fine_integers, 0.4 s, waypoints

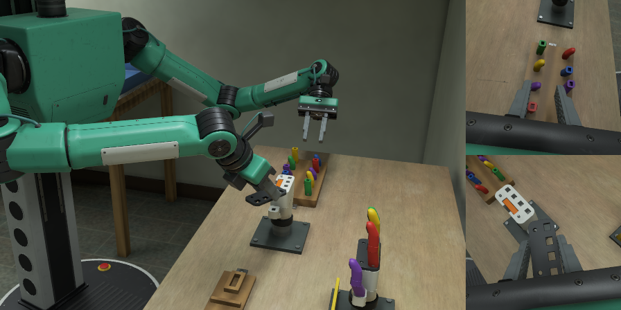R 743 -91 954, 20 62 -76, 95 -32 -1, 39. L 669 340 914, 18 -68 -71, -97 -25 0, 34. Base. Camera 1161 -931 1431, -47 79 -39, 86 51 1
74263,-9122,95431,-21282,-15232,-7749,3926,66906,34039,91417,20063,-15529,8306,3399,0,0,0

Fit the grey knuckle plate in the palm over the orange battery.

74123,-3519,95690,-16272,-19361,-5937,3323,66916,34129,91373,20056,-15521,8306,3399,-2,-16,-2
